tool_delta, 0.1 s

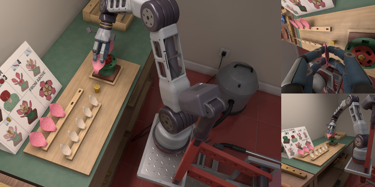R -112 951 964, -16 83 -53, 22 55 80, 0, tips 18 -11 146, 18 5 146, -18 6 145, -18 -9 146. Base. Camera 1147, 7 78 62, 100 -9 0

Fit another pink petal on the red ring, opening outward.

R470530461499524537501t500512494i500482490m500483491r500520490 B500500500
